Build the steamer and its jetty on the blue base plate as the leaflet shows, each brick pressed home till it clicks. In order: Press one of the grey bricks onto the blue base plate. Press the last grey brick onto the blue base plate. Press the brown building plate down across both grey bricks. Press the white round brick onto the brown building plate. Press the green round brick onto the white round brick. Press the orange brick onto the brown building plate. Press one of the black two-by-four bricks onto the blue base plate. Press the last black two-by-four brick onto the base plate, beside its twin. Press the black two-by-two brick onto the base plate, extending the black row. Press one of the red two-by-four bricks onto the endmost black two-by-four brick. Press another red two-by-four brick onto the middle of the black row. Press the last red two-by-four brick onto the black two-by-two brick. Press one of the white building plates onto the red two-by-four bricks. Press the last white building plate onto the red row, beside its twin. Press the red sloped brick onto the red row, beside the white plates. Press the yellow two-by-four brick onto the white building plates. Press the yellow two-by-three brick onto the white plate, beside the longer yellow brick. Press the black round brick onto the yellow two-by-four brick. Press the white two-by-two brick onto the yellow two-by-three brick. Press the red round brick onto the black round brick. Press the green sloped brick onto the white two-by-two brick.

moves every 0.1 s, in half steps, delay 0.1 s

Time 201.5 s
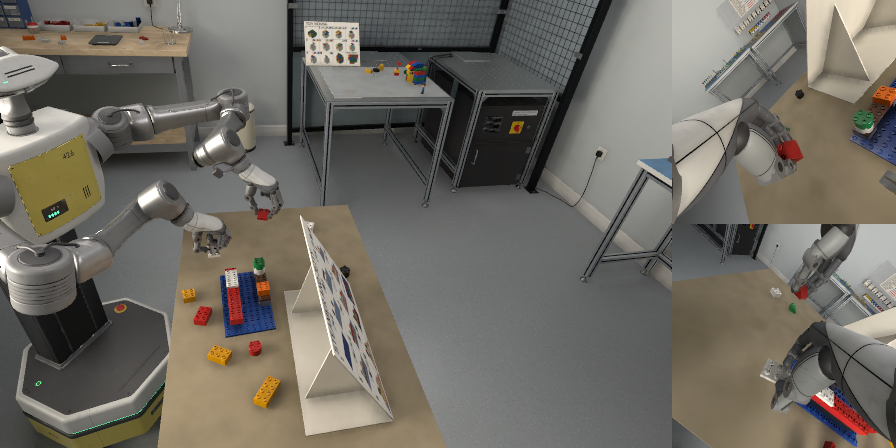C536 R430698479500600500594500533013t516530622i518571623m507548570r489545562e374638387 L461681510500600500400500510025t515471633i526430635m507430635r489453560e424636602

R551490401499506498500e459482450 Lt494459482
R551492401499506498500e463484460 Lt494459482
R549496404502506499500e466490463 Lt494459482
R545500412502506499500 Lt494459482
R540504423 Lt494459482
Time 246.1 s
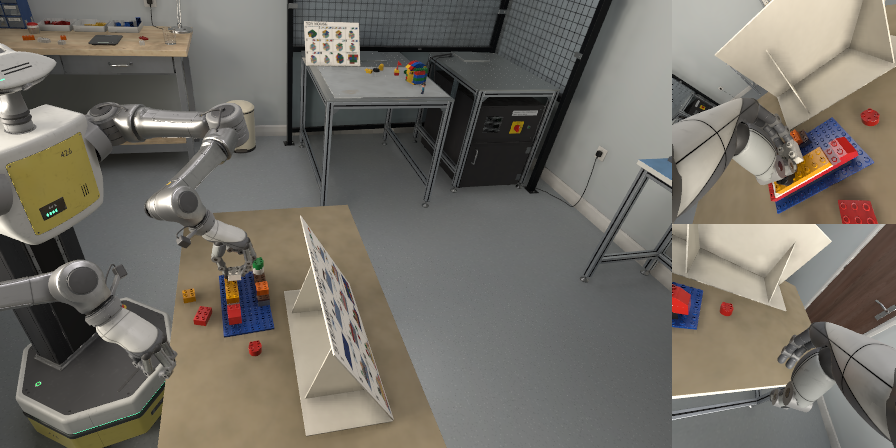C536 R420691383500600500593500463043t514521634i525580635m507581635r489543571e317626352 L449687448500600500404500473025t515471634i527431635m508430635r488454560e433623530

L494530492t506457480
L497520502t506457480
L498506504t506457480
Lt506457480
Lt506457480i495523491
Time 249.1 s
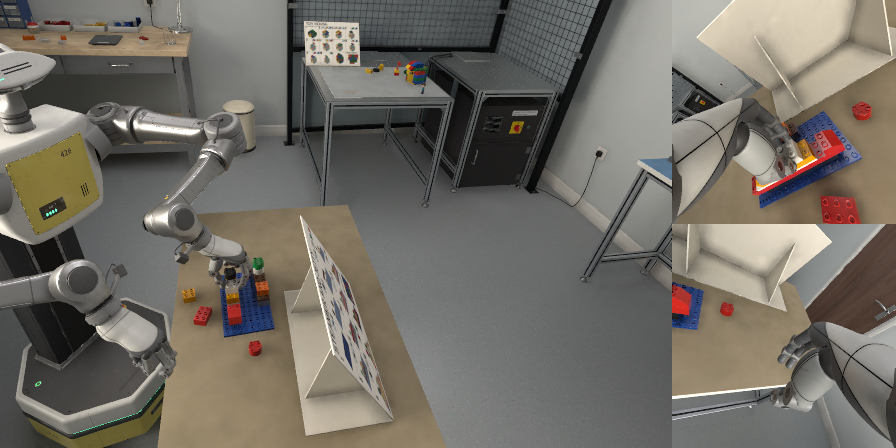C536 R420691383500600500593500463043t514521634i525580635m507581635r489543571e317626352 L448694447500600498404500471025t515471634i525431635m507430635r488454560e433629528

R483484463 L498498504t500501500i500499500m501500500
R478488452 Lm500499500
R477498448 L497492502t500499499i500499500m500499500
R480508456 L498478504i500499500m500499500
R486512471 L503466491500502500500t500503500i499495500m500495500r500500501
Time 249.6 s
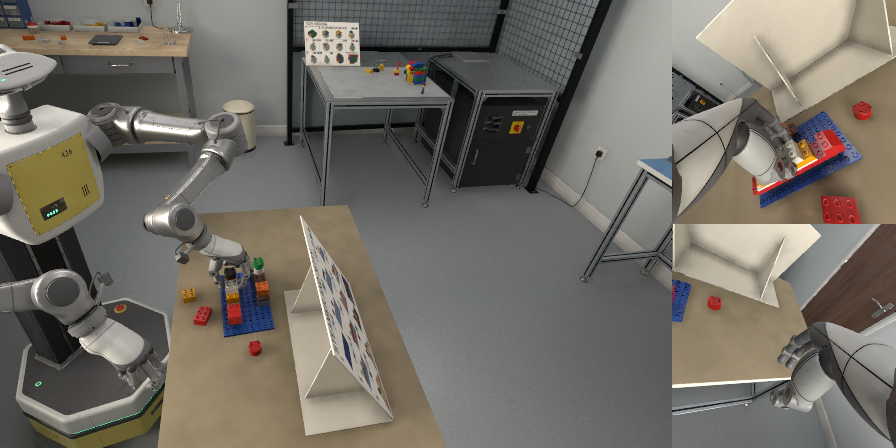C536 R416690372500600500593500463043t514521634i525580635m507581635r489543571e308624351 L448694447500600498404499471030t514474634i525429636m508428635r488454560e433628528

R494506487 L513466469502508499500t499506500i500491500m500491500r500502505
L526482442502514499500m499492500r500501506e484492451
L536500421500518500500t500503500m499497500r501501506e478502435
L543516409500518500500r501501506
L541528407499520498500t500499500
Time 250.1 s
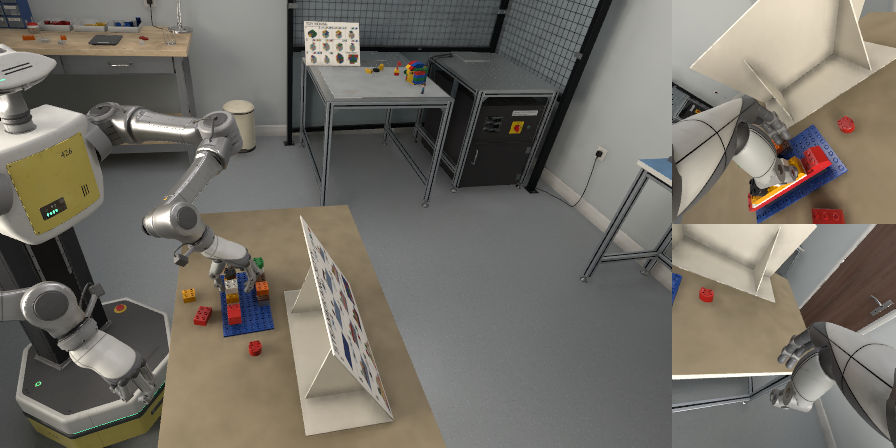C536 R415691369500600500593500463043t514521634i525580635m507581635r489543571e307624351 L454690434499600500402499480044t514480634i525420636m507420635r489455567e429627516

L538536417498520497500r500501503
R498496504 L531542431498518497500
L523542451498514497500
L513542469498512497500
L507532486498508497500
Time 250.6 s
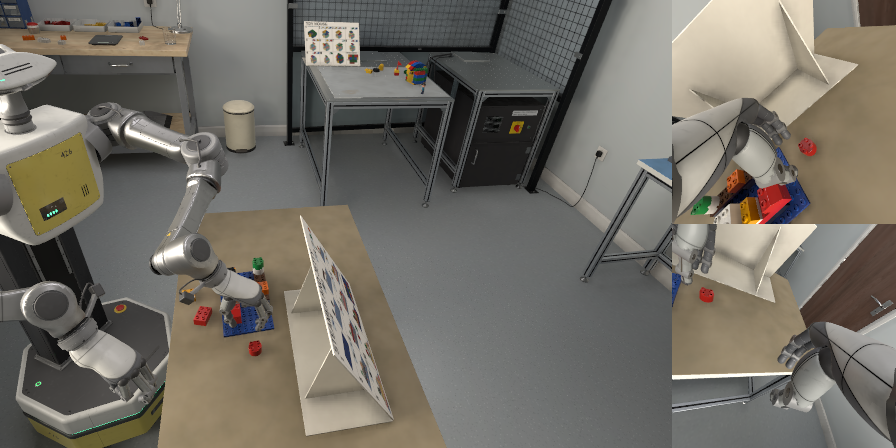C536 R415691369500600500593500463043t514521634i525580635m507581635r489543571e307624351 L463699415499600501400499495043t514479634i525419636m507420635r489457571e423636502

L502518496497504499500
hold
hold
hold
hold
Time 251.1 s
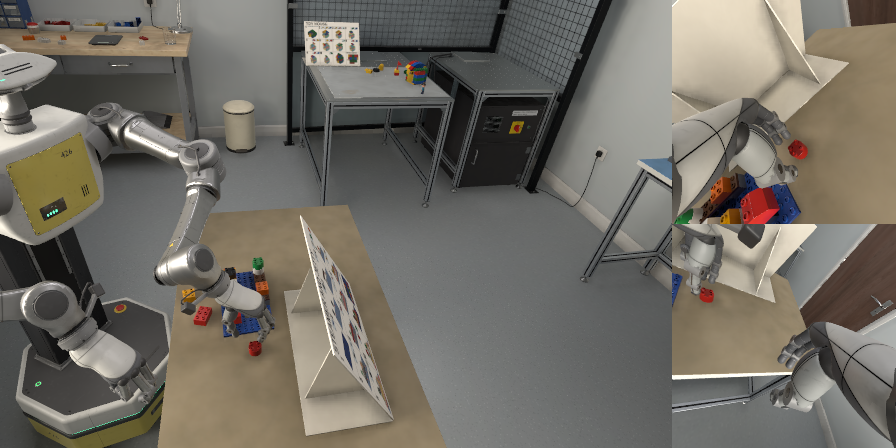C536 R415691369500600500593500463043t514521634i525580635m507581635r489543571e307624351 L463703414500600500400500498043t514479634i525419636m507420635r489457571e422638502

hold
R501498504
hold
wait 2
L509506499
L520514494
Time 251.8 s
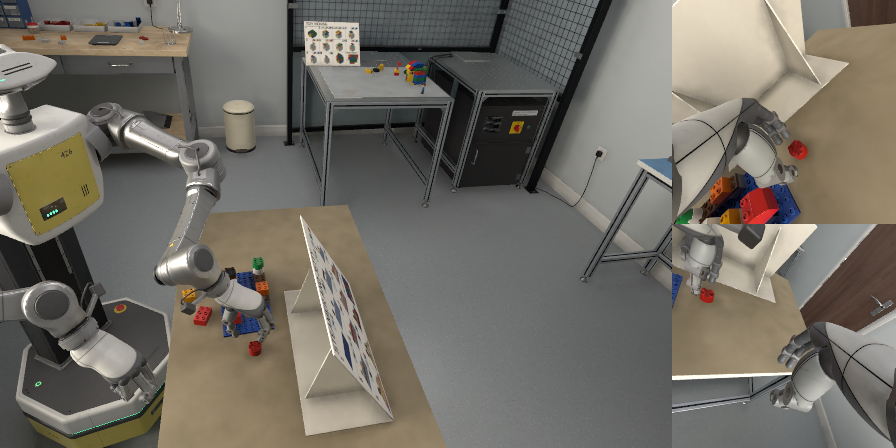C536 R415691370500600500593500463043t514521634i525580635m507581635r489543571e307624351 L464703414500600500400500498043t514479634i525419636m507420635r489457571e422638502

L520522494
L511524495t500499500i500503500m500502500
L506524501t501496500i500506499m500505500e491516482
L501522502i500506499
L499516503t501496500i500506500m500505500
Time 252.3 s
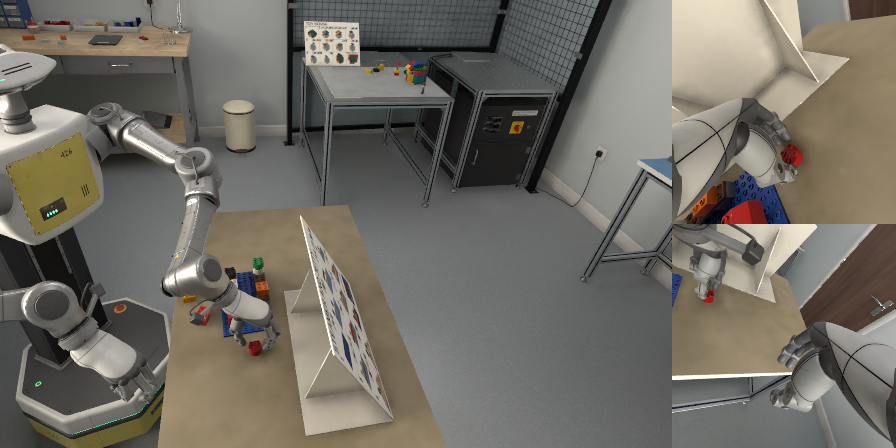C536 R415691370500600500593500463043t514521634i525580635m507581635r489543571e307624350 L468710412500600500400500498035t514476634i525425635m507424635r489457571e420642499

L498512504t501496500m500505500
L498506504i500504500m500505500
Lt501497500i500505500m500505500
Lt500501500i500505500m501500500
L499500503t499500500i500501500m500501500
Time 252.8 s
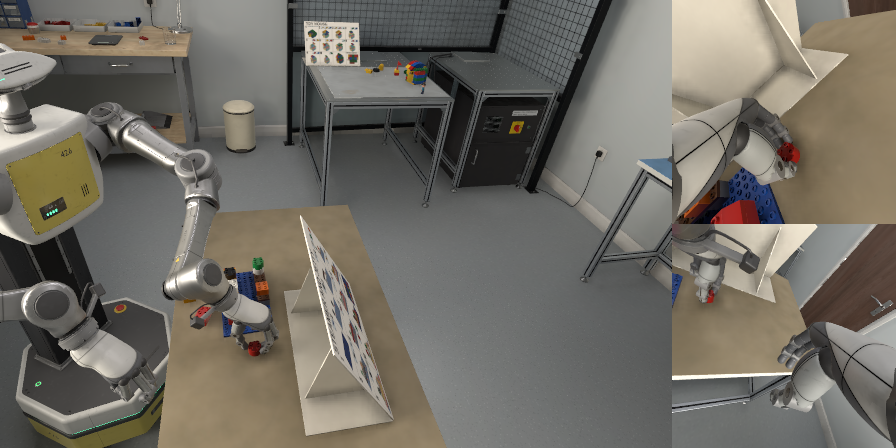C536 R415691370500600500593500463043t514521634i525580635m507581635r489543571e307624351 L467712412500600500400500498027t515474634i526431636m507430636r489457571e420644499

Lt501489498i499503499m500505498r500500499
Lt502478494i499507497m499510496r500500497
Lt502480495
Lt502481494i499509497m499510496r500500497
L498494504t501481494i498510497r500500497
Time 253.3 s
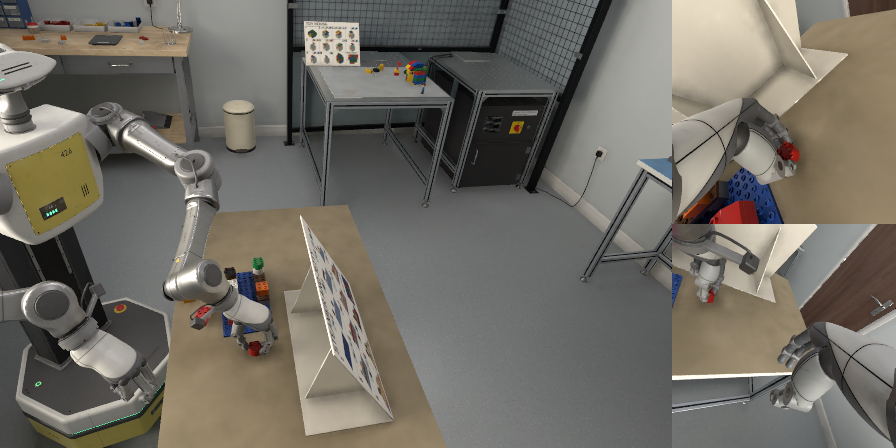C536 R415691370500600500593500463043t514521634i525580635m507581635r489543571e307624351 L467712412500600500400500498024t515471634i526431635m506430635r489457568e420644498

L498482504t502480494m500511496r500500497
L498466504t501480495r500500497
L494446513t501480495r500499497
L486430526500502500500t501480494r500499497
L477426549t501478494i499510497r500499497e531444554
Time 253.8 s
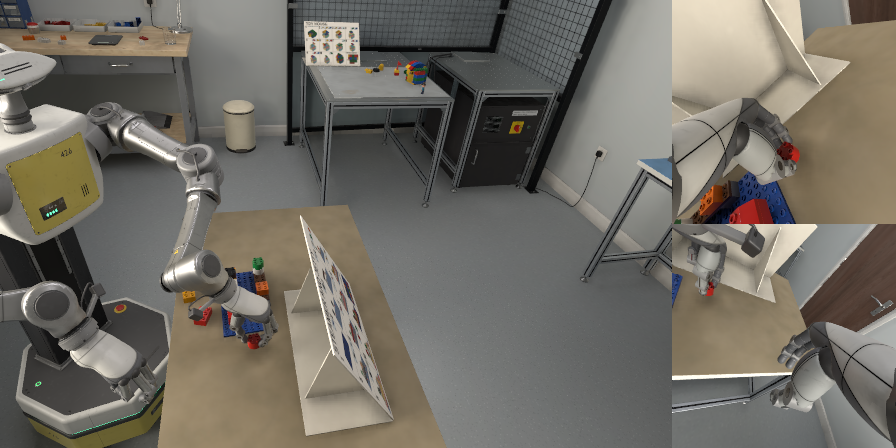C536 R415691369500600500593500463043t514521634i525580635m507581635r489543571e307624350 L466702414500600500400500498024t515471634i525431635m507431635r489456563e423638503

L468428567500502500500t502476493i499512497m499512496r500499498
L462436583501502502500t502474491i498513496m499513494
L456446589t502474491m499514494r500498499
L455458595502502503500t502474492
L454466596502504503500t502474492e522464586
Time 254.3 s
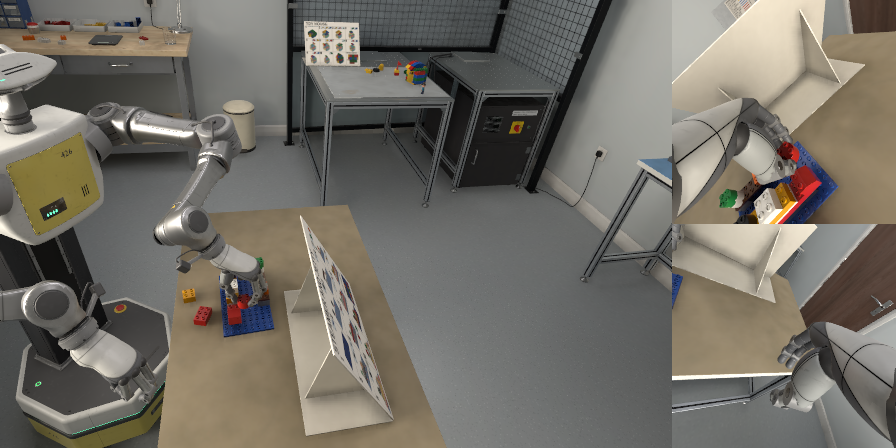C536 R415691370500600500593500463043t514521634i525580635m507581635r489543571e307624351 L457687434501600499400501500023t515471634i525431635m506431635r489453560e432625524

L454474596t502474492
L455480591502502503500t501474491
L461490582t501474491
L470500566t501474491
L478512546501502502500t501474492
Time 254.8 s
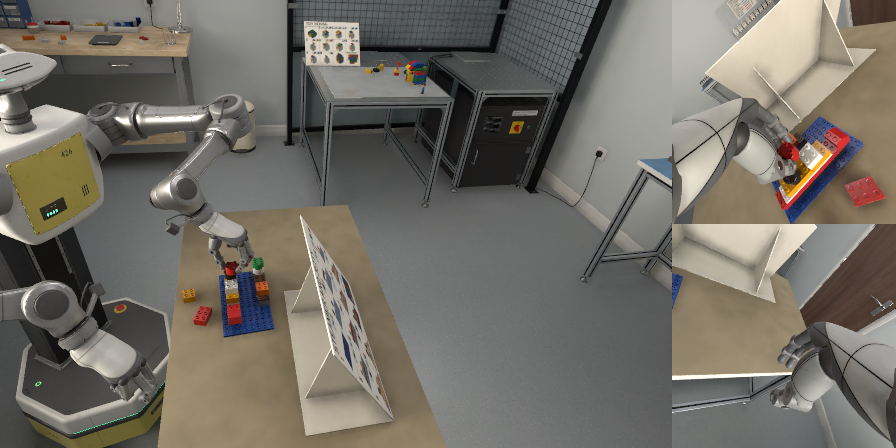C536 R415691370500600500593500463043t514521634i525580635m507581635r489543571e307624350 L447684455500600499400500502023t515471634i525431635m506431635r489453560e435620544

L486520526t501474492
L493516512t501474492
Lt501474491
Lt501474491
Lt501474491
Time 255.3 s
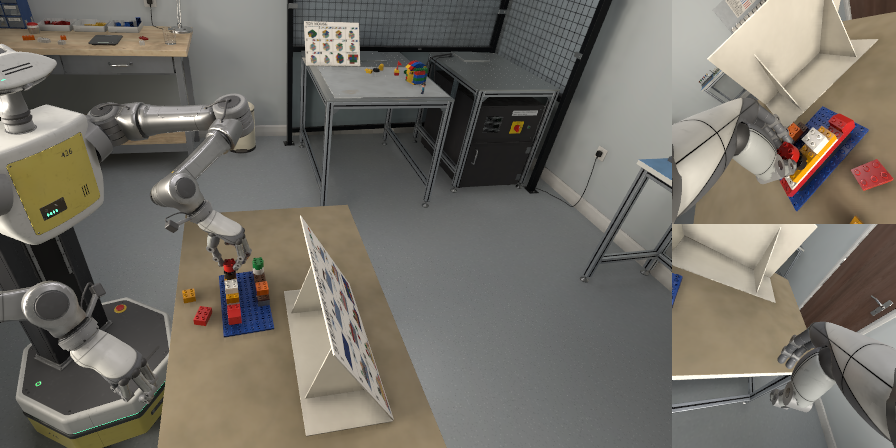C536 R415691370500600500593500463043t514521634i525580635m507581635r489543571e307624351 L445687458500600500400500503023t515471634i525431635m506431635r489453560e436622547

Lt500474491
L498504504t500474492
L497508502502500499500t500474492
L497508502t500474491
L498506501t500474491
L499504503t500474491
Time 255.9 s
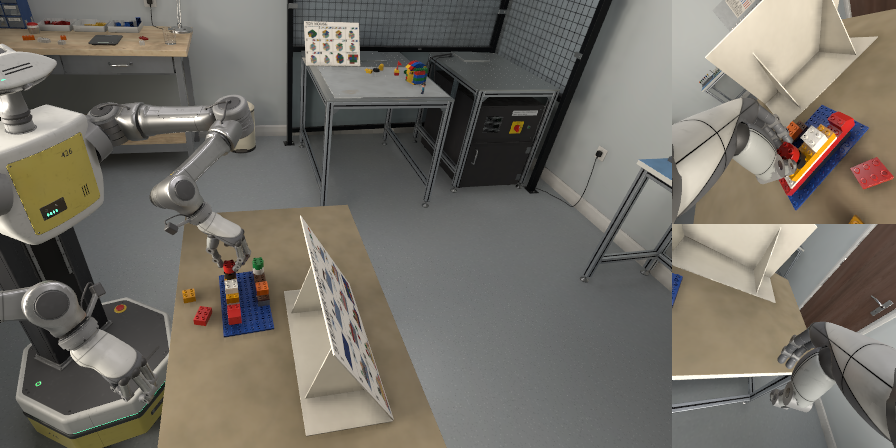C536 R415691370500600500593500463043t514521634i525580635m507581635r489543571e307624351 L445688458500600500400500503023t515471634i525431635m506431635r489453560e436623546

L498504504t500474491
L498504504t500474491
Lt499474491
L499504503t499475492
Lt499475492
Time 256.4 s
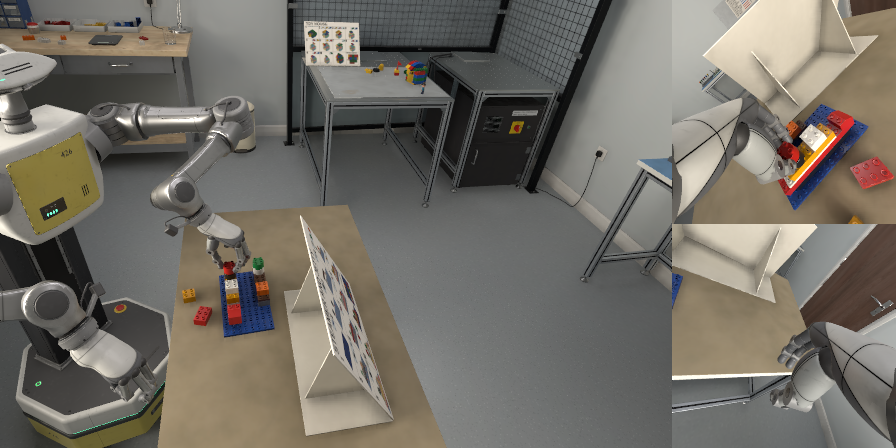C536 R415691370500600500593500463043t514521634i525580635m507581635r489543571e307624351 L445689458500600500400500503023t515471634i525431635m506431635r489453560e436623546

Lt499474491m501513495
Lt499474491
Lt499474491m500513495
L499506503t499474491
L499510503t499474491
L499514503t499474491
L499518503t499474491
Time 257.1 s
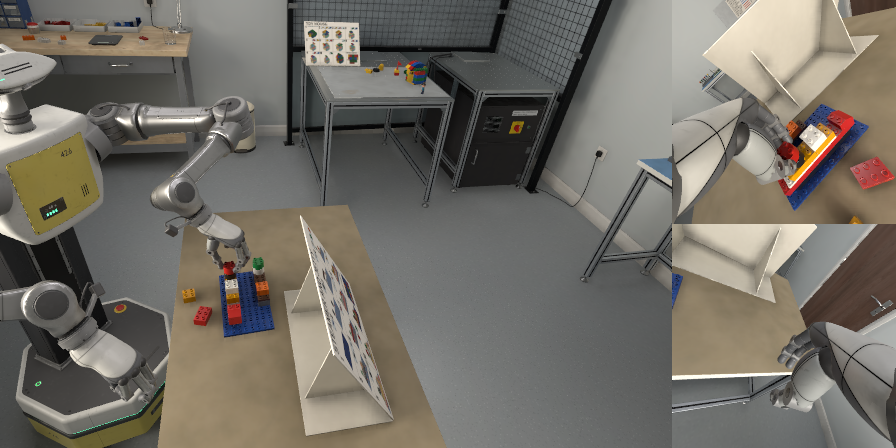C536 R415691370500600500593500463043t514521634i525580635m507581635r489543571e307624351 L445690458500600500400500503023t515471634i525432635m507431635r489453560e436624546

L499516503t499474491
Lt499474491
Lt498474491
Lt498474491
Lt499480494i499509497m500509497
L498506504t499493498i500503499m500503499
L498500504t500501500i500499500m500499500
L498498501
L498496501i499499500e500494500
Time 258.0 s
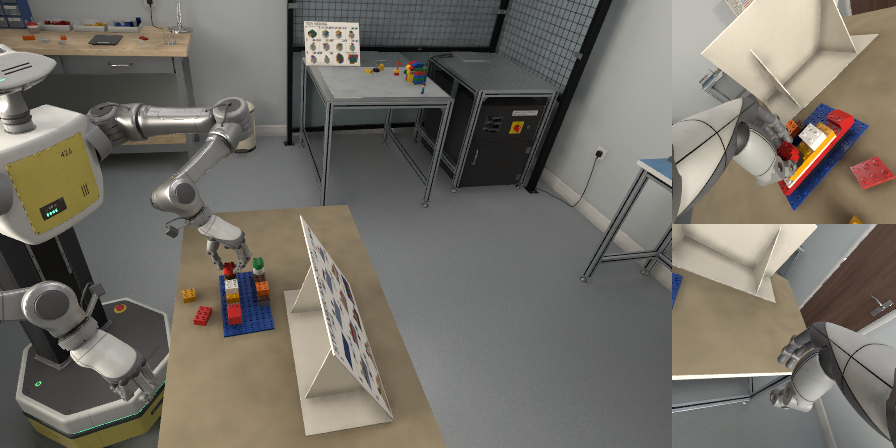C536 R415692369500600500593500463043t514521634i525580635m507581635r489543571e307625351 L445690458500600500400500503026t515473633i526430635m507430635r489453560e436624546

L498484504t500501500m500499500e498486501
L499470506t500502500i500497500m500497500
L506460513500496500500t499506500i500492500m500492500r500501503
L519460525500492500500i500490500m500492500r500501505
L541478550500488500500t499503500i500493500r500501506
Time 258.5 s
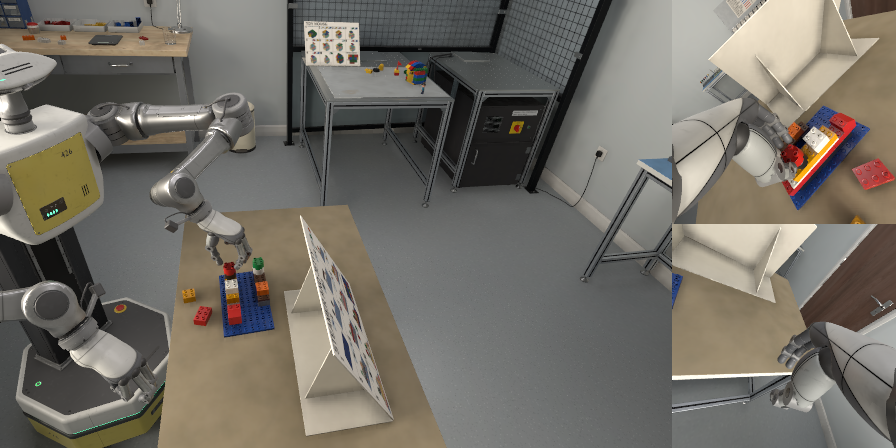C536 R415691370500600500593500463043t514521634i525580635m507581635r489543571e307624350 L446684459500600500400500501037t514477634i525424635m507424635r489454562e435620548

L557498570500484500500r500501506
L566514581500480500500r500501505e501508567
L567520583500480500500r500502504e499510563
L567522583500480500500e497512557
L567522583500480500500e496516555
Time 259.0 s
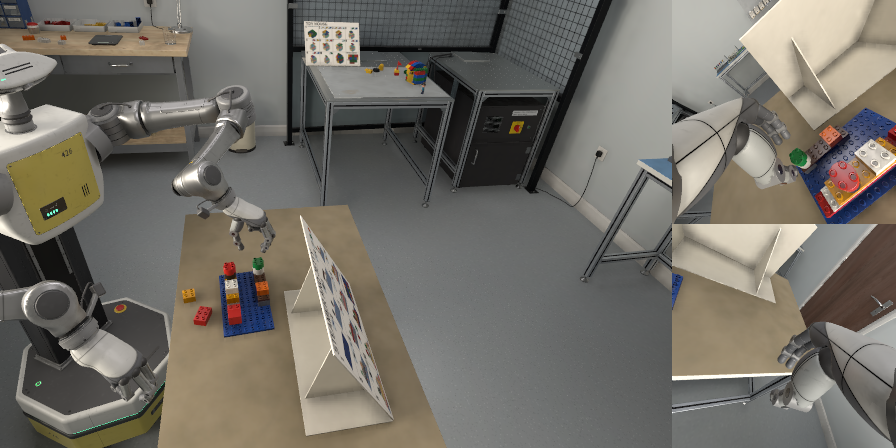C536 R415691370500600500593500463043t514521634i525580635m507581635r489543571e307624350 L461686477500600500401500486043t514479634i525420635m507420635r489456570e435621564

L567524583499480498500r500500501e495514549
L566526581499480498500e495520547
L566528581501480497500e495518542
L565528579502480499500
L562530579500480500500
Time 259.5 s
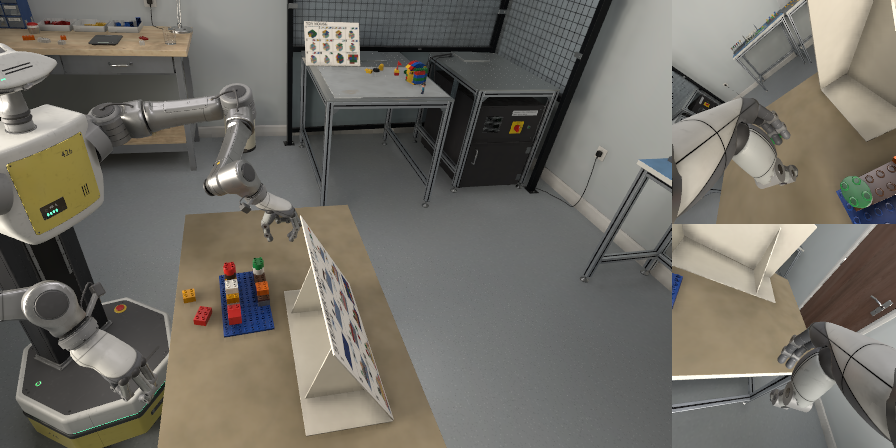C536 R415691370500600500593500463043t514521634i525580635m507581635r489543571e307624350 L479693498500600500405500469043t514479634i525420635m507420635r489457571e433625577

L560528575499482498500
L552528566499484498500
L545526556502484499500
L533526543502488499500
L524524529499490498500e502512499
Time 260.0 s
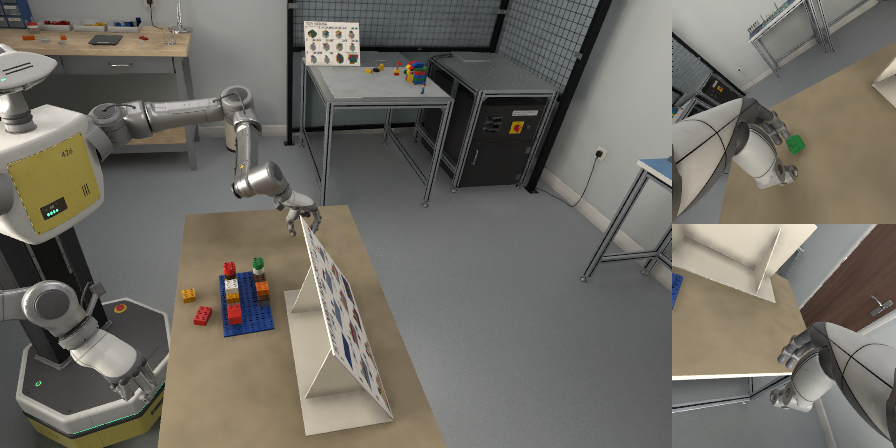C536 R415691370500600500593500463043t514521634i525580635m507581635r489543571e307624350 L493700514499600500411500454043t514479634i525419635m507420635r489457572e432630583

L511514517
hold
hold
hold
hold
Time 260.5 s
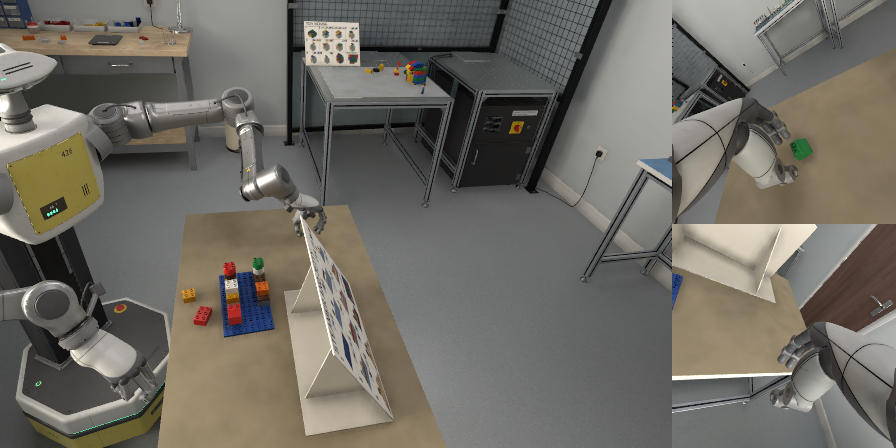C536 R415691370500600500593500463043t514521634i525580635m507581635r489543571e307624350 L495703517500600500412500452043t514479634i525419635m507420635r489457572e432630583

hold
hold
L497498499
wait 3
L513508501
L524518501500498500500
L524526501
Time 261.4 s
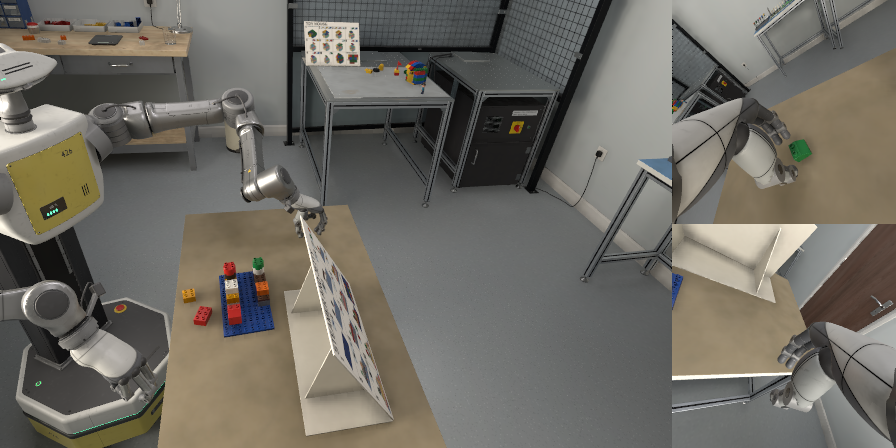C536 R415691370500600500593500463043t514521634i525580635m507581635r489543571e307624350 L498705517500600500413500451043t514479634i525419635m507420635r489457572e433632581

L517526501t500499500i500501500m500501500
L507526500t501496500i500504500m500504500
L501526502
L498520504i500504500m500504500
L498514504t500497500i500504500m500504500
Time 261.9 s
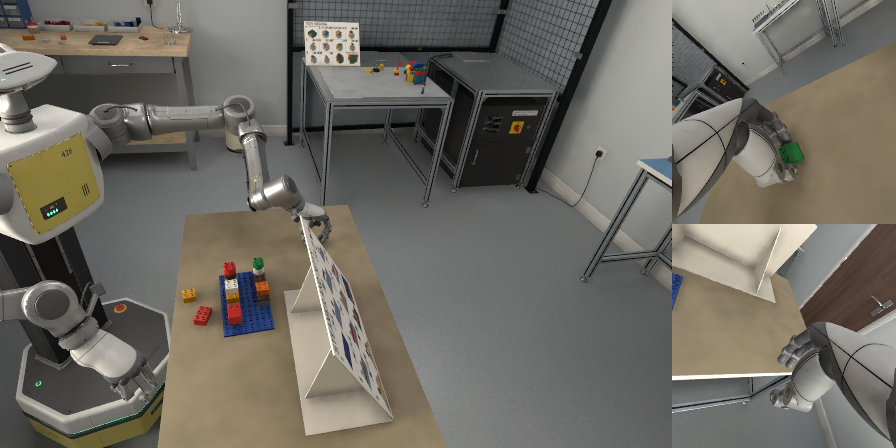C536 R415691370500600500593500463043t514521634i525580635m507581635r489543571e307624350 L500711517500600500413500451035t514475634i525424635m507424635r489457572e434636580

L498508501i500504500m500504500
Lt500497500i500504500m500504500
L498500501t500497500i500504500m500504500
L498500501t500502500i500504500m500499500
Lt501486497i499506499m500506498r500500498
Lt503469490i498513496m499514494r500500497
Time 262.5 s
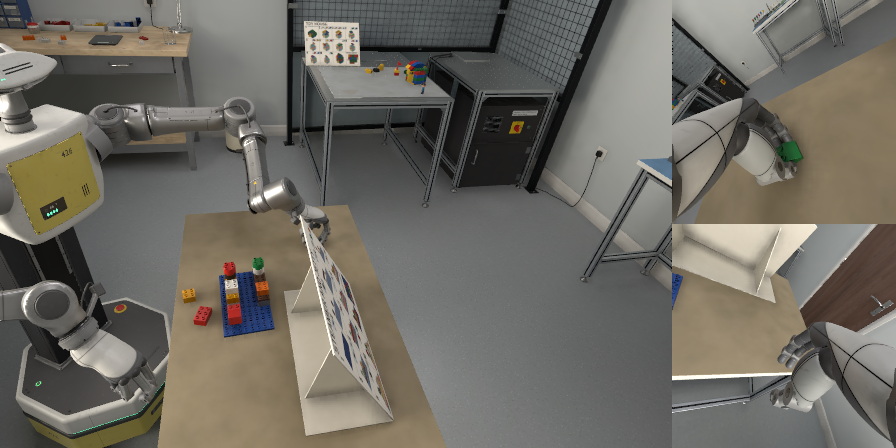C536 R415691370500600500593500463043t514521634i525580635m507581635r489543571e307624350 L500713517500600500413500451030t514475634i525429635m507428635r489457571e434637579

Lt505457482i498519493m499520491r500500497
Lt505459482r500500497
L498496501t505458482i497522492m499521491r500500497
L498482501t505459482r500500497
L496466498t505459482r500500497
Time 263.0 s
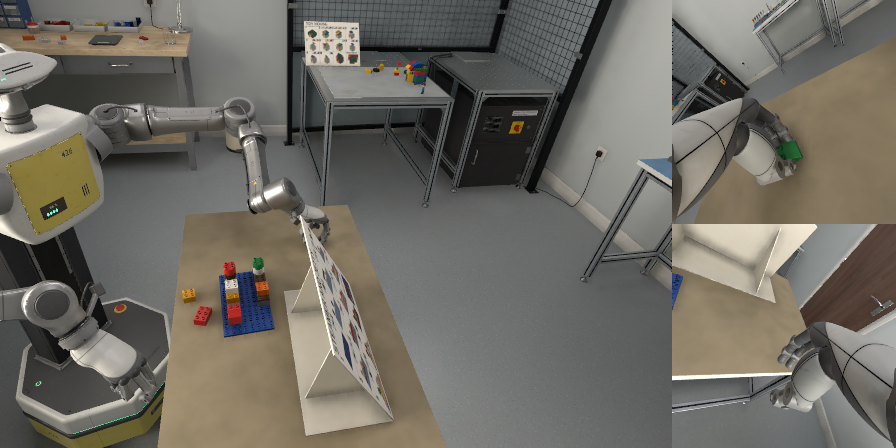C536 R415691370500600500593500463043t514521634i525580635m507581635r489543571e307624350 L500712516500600500413500451025t515471634i525429635m506430635r489456566e434636579

L483450482500504500500t505458481r500499497e500470493
Re506496501 L471442464500506500500t505458481r500499497
L455440444500508500500t505458481r500499497
L446444430500508500500t504458481r500499498
L438452421500510500500t504458481
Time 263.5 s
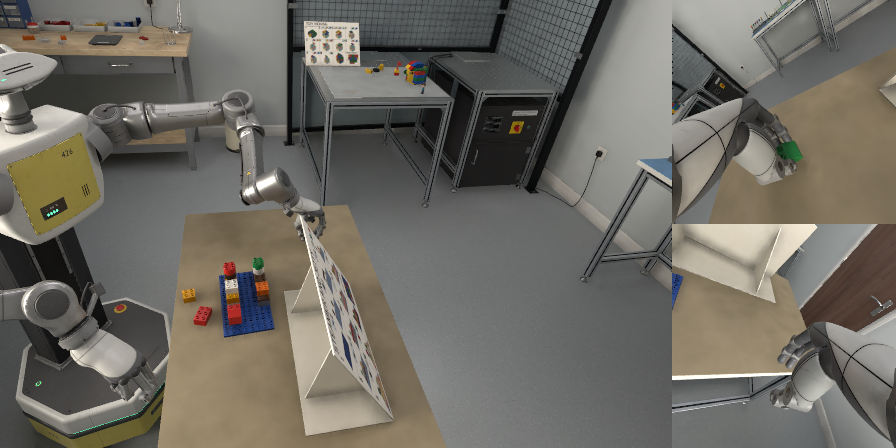C536 R415691370500600500593500463043t514521634i525580635m507581635r489543571e307624351 L493700508500600499411500455025t515471634i524429635m505430635r489455562e434629576

L437458417501510502500t504458481r500498499
L434462416501510502500t504458481e508482444
L434464416499510503500t504458481e507480438
L434466416500510500500t504458481e505484436
L434470416500510500500t504458481e504486430
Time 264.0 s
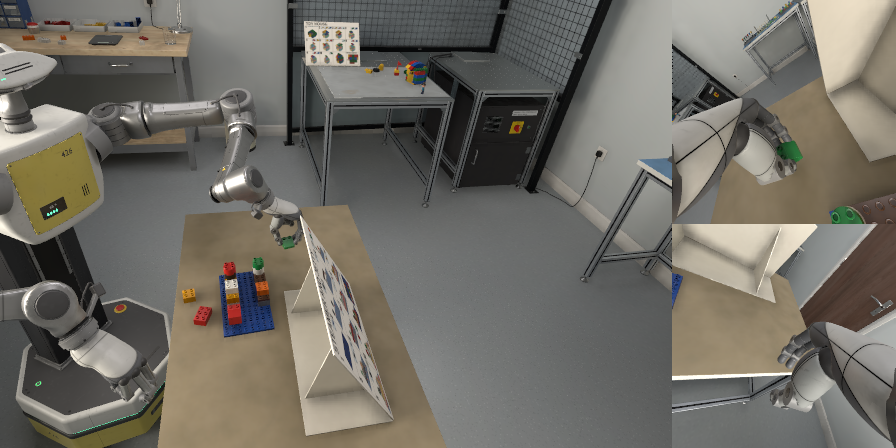C536 R415691370500600500593500463043t514521634i525580635m507581635r489543571e307624351 L477690486500600500407500463025t515471634i524429635m505430635r489453560e436624563

L433472415500510500500t503458482e502486427
L433474415499508503500t503458482e499488426
L433476415498508501500t503458481e497492423
L433478415500510500500t503458481e493492421
L434482419500510500500t503458481e490494420
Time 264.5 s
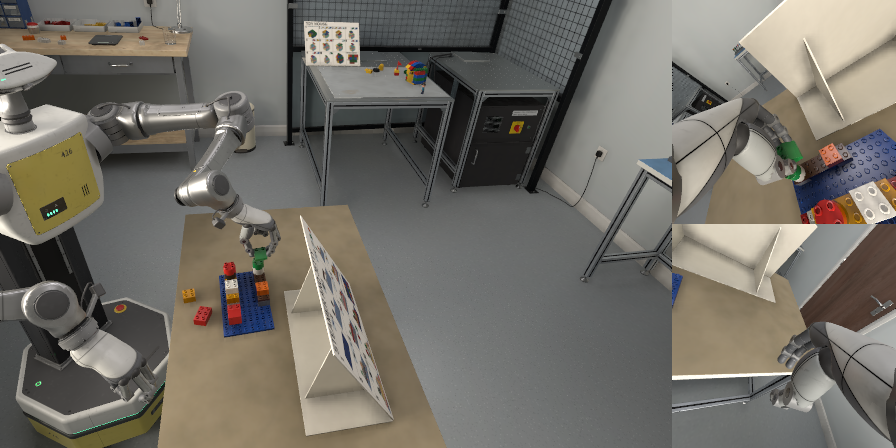C536 R415691370500600500593500463043t514521634i525580635m507581635r489543571e307624351 L461683464500600499405500470025t515471634i524429635m505430635r489453560e435620544

L440486425500508500500t503458482
L450500440498508501500t503458482
L463514455498506501500t503458482
L480526477t502458481
L493530493t502458481
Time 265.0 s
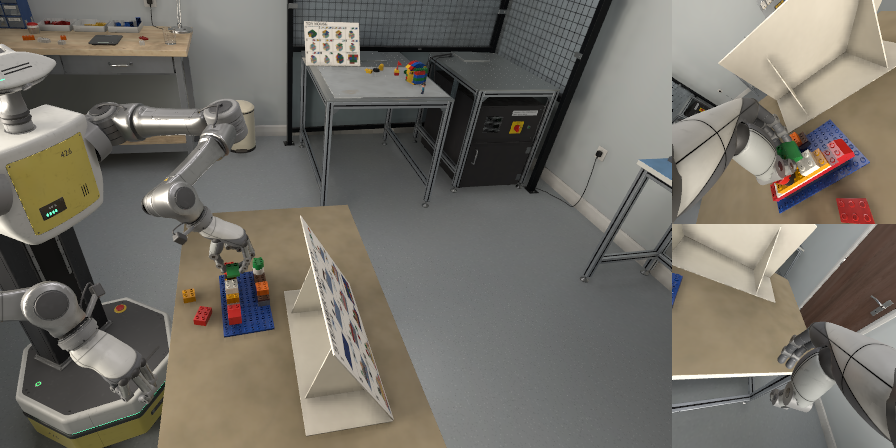C536 R415691370500600500593500463043t514521634i525580635m507581635r489543571e307624351 L448684447500600500403500476025t515471634i524429635m505430635r489453560e433622530

L499522503t502458482
Lt502458482
Lt502458482
Lt502458482
Lt502458482
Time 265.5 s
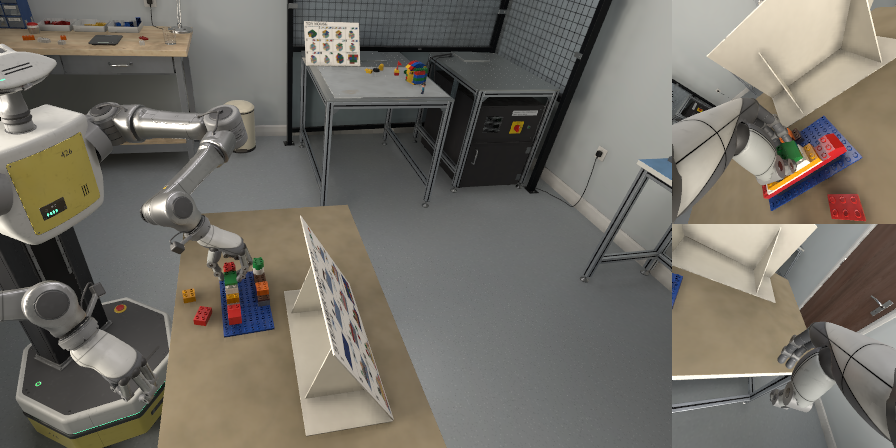C536 R415691370500600500593500463043t514521634i525580635m507581635r489543571e307624351 L448687447500600499403500477025t515471634i524429635m505430635r489453560e433624530

Lt501458482
Lt501458482
L499498506t501458481
Lt501458481
Lt501459482
Lt501459482
Lt501459482
L499500503t501458481
L498504501t500458481
L498508501t500459482
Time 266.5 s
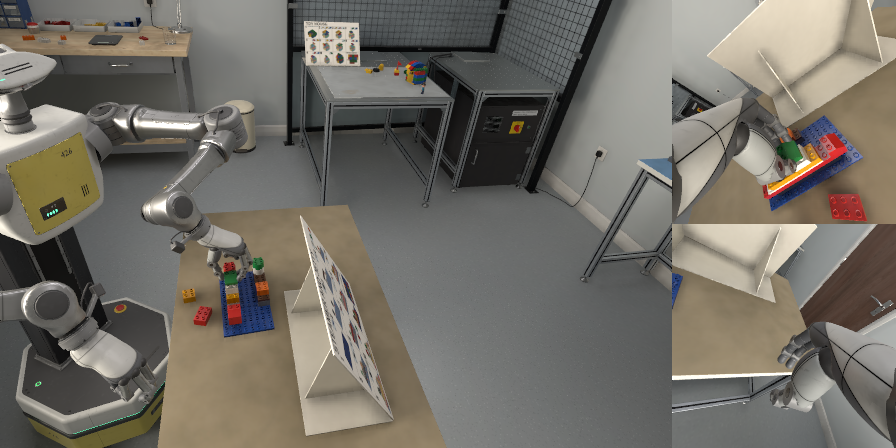C536 R415691370500600500593500463043t514521634i525580635m507581635r489543571e307624351 L448688447500600499403500477025t515471634i524429635m505430635r489453560e433624530

L498508501t500459482
Lt500459482
L499504503t500459481
L498506504t500459481
L497508502t500459482
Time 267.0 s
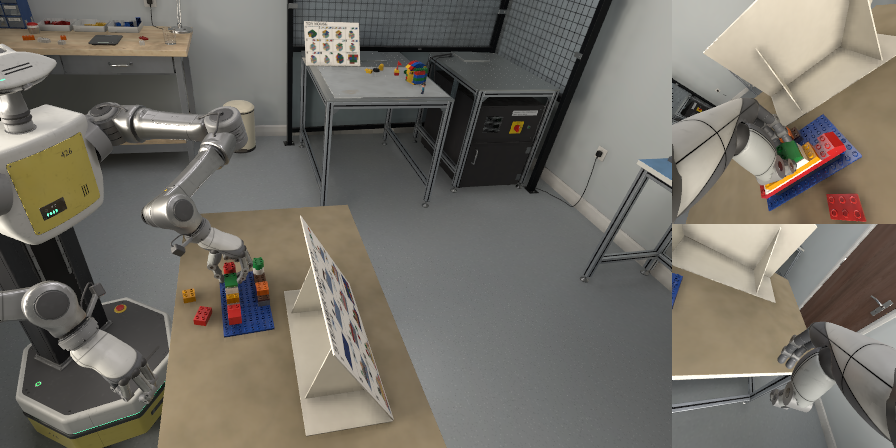C536 R415691370500600500593500463043t514521634i525580635m507581635r489543571e307624351 L448690447500600499403500477025t515471634i524429635m505430635r489453560e433625530

L499514503t499459482
L499518503t499459482
L499518503t499459482
L498516504t499459482e499506496
Lt499459482e499506496
